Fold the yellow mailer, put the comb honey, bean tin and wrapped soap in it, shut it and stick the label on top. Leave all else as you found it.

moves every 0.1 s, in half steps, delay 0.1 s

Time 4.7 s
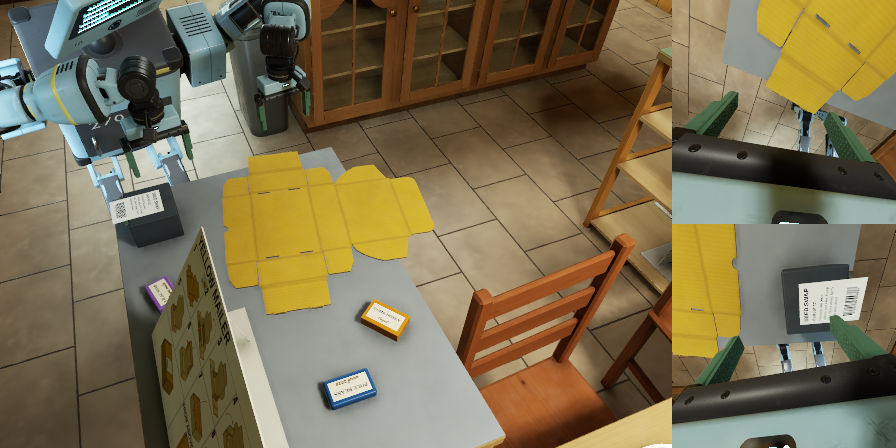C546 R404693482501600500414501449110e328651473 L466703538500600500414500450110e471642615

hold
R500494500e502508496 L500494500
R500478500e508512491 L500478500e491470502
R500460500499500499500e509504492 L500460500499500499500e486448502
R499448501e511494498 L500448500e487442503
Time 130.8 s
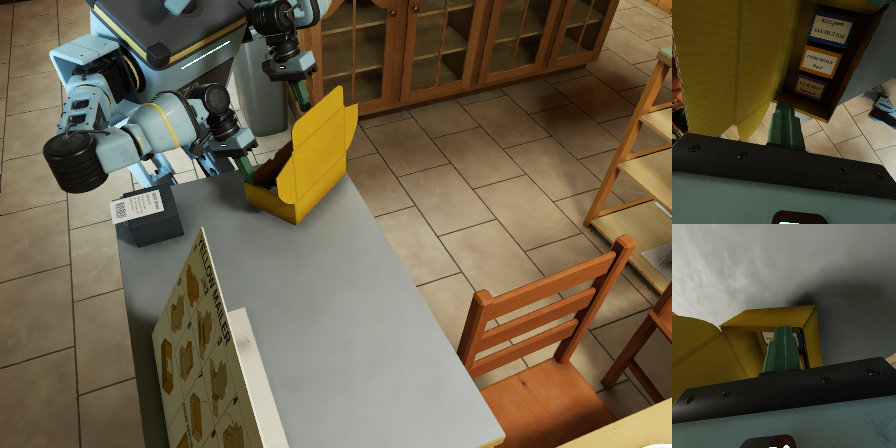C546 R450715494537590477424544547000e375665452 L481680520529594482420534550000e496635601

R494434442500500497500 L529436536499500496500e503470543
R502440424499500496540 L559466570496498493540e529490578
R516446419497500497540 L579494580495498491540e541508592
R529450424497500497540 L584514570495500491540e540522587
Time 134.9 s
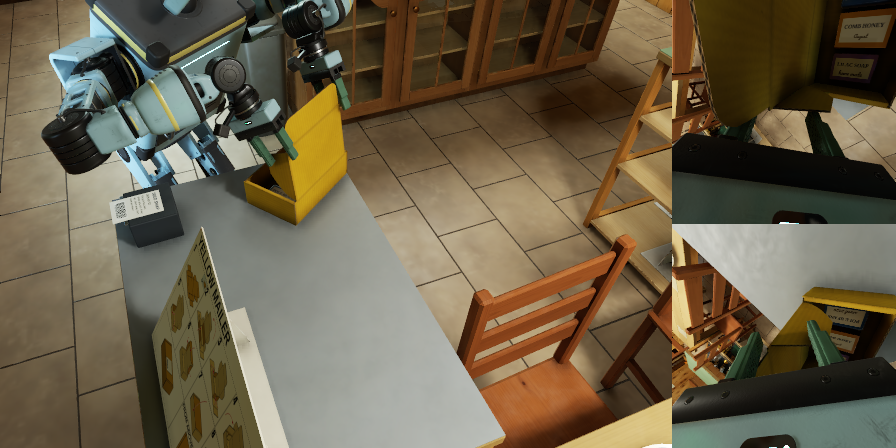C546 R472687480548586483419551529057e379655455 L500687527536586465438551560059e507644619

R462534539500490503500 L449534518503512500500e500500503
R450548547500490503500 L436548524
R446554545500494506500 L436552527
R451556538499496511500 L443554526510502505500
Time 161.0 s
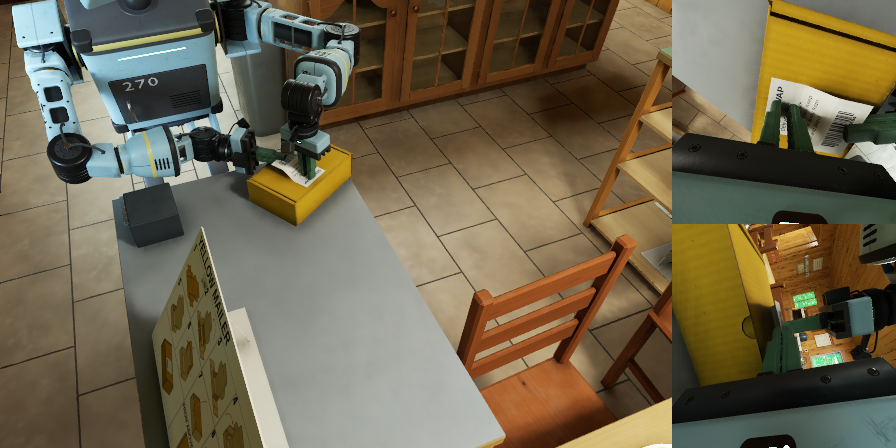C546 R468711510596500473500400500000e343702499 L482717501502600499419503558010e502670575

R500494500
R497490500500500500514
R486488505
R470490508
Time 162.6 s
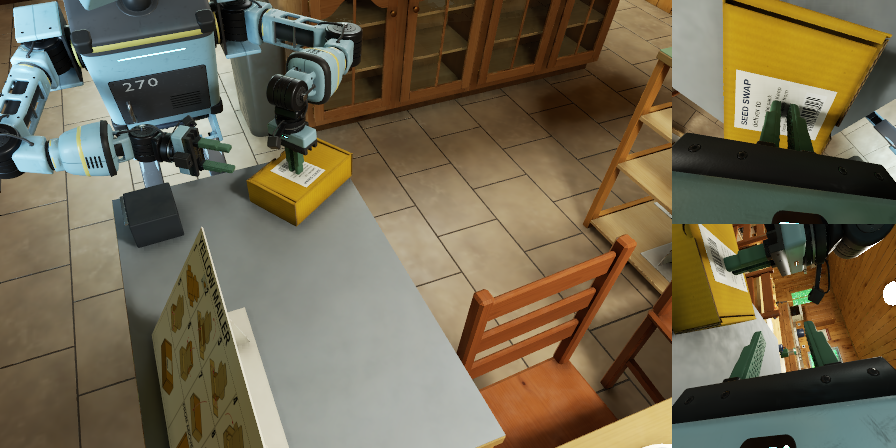C546 R440696491596500474500400500050e312688489 L474717506502600498419503558010e504671577

L467474524
L456492531
L469518522e504500507
L490534506e501508501
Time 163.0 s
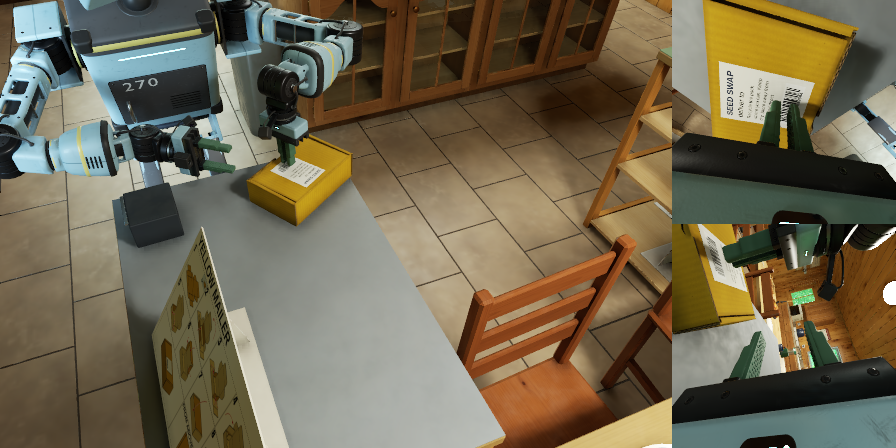C546 R440695491596500473500400500050e312688489 L468714511502600498419503558010e504670578

L500526500
L500510500
hold
hold
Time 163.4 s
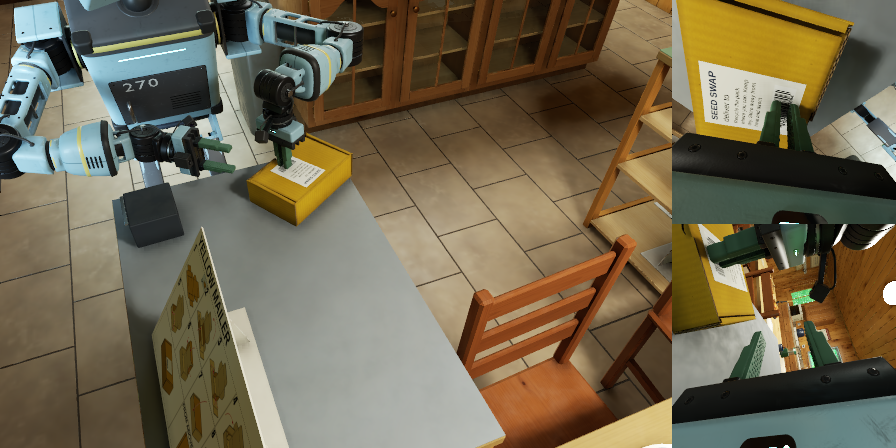C546 R440695491596500473500400500050e312688489 L466718512502600498419503558010e505671579

L504470504
L512434513
L531424529
L548440548500500500540
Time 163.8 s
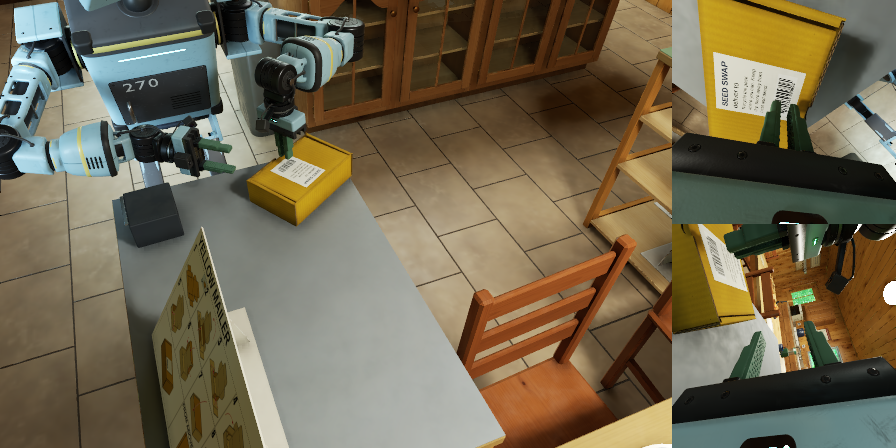C546 R440696491596500473500400500050e312688489 L468711513502600498419503558010e505668580

L557448559500500500540
L560450559500500500540e523480571
L560452559500500500527
L559450560
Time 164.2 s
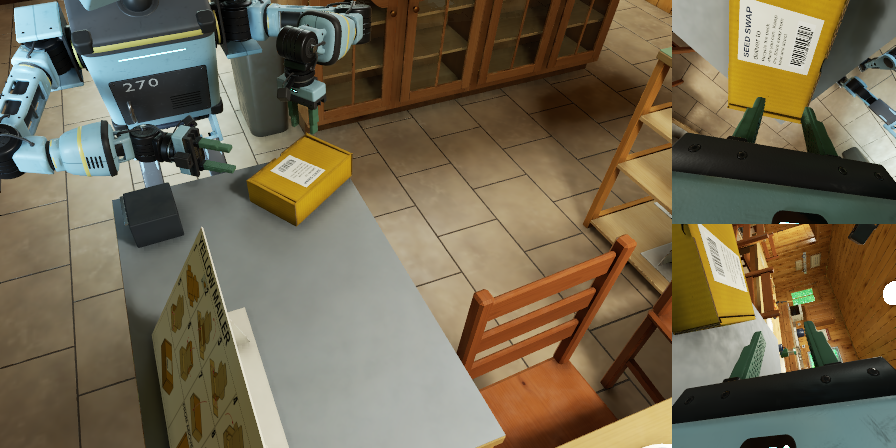C546 R440695491596500473500400500050e312688489 L481697526502600498419503558054e510664593

L559450560
L555454556
L535472533
L512492511
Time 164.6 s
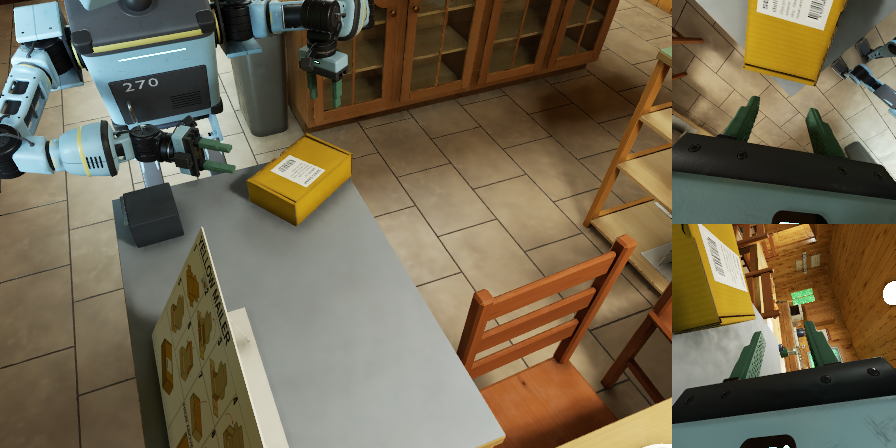C546 R440696491596500473500400500050e312688489 L492688537502600497419503558060e512662606

hold
hold
hold
hold
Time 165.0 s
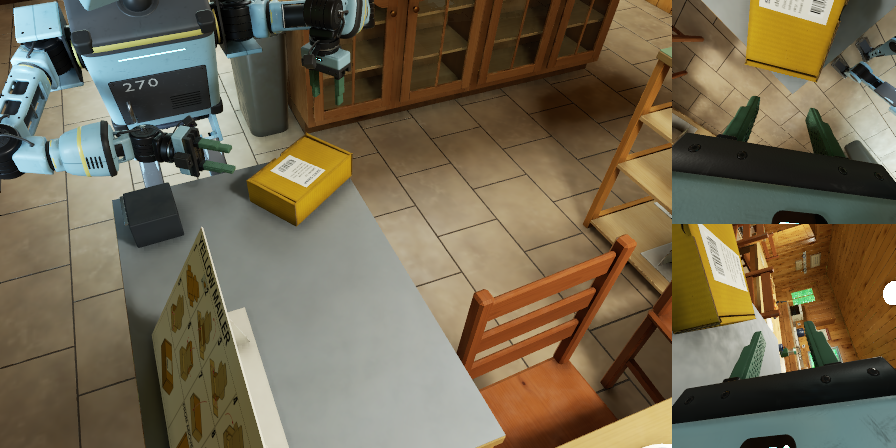C546 R440696491596500473500400500050e312688489 L493687538503600498419503558060e512662608

hold
hold
hold
hold
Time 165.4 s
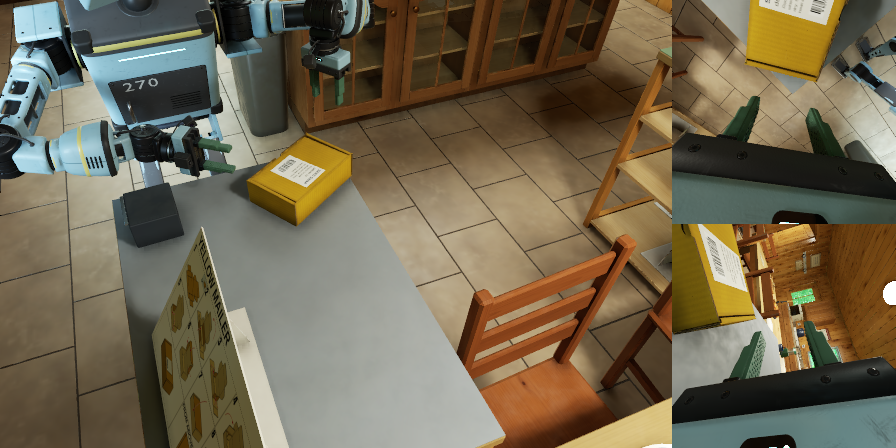C546 R440696491596500473500400500050e312688489 L493687538503600498419503558060e512662608

hold
hold
hold
hold
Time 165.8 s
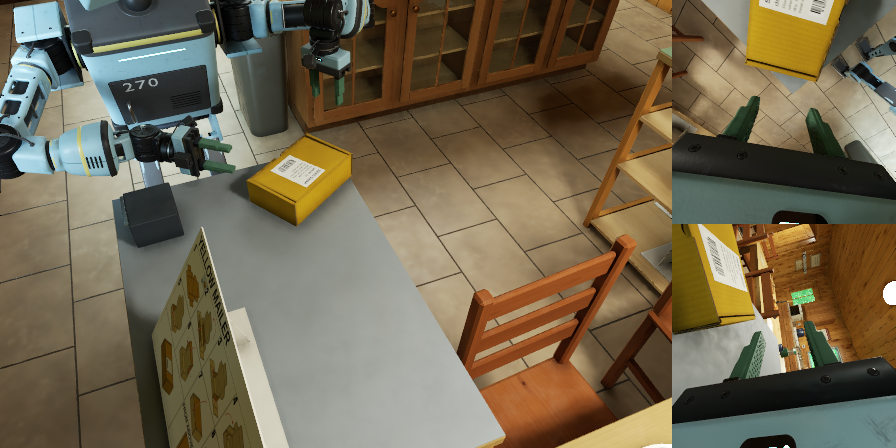C546 R440696491596500473500400500050e312688489 L493687538503600498419503558060e512662608

done
